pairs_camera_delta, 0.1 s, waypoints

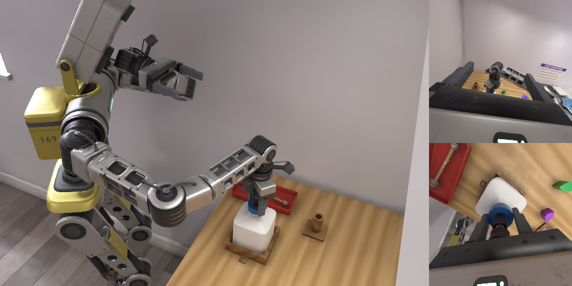R 124 182 1154, 0 79 61, 38 57 -73, 51. L -73 -158 1052, 86 36 -36, -50 50 -70, 110. Base. Camera 1020, 0 -79 -61

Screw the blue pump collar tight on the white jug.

R: position x=+0 y=+0 z=+0 rotation rx=+0.0 ry=+3.1 rz=+2.4 grip=-9 | L: position x=+0 y=+1 z=+0 | base forward=+0 left=+0 turn_left=+0.0
